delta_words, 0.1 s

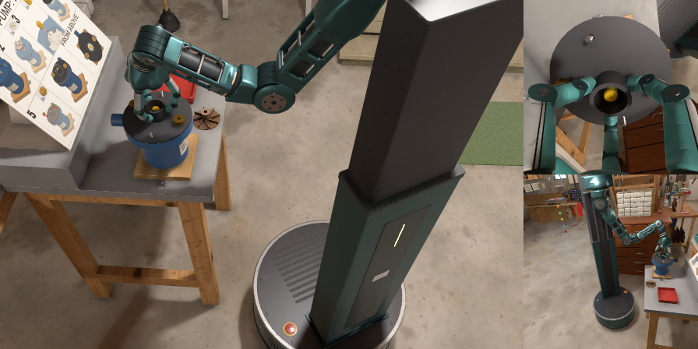R -257 857 827, 0 100 0, 60 0 -80, 42, tips 0 -29 152, 25 15 152, -26 15 152. Base. Camera 1050, 0 81 59, 100 0 0

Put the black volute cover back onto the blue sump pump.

R down 1 tipaway 0 close 2t500499500i500500500m500500500 B500500500
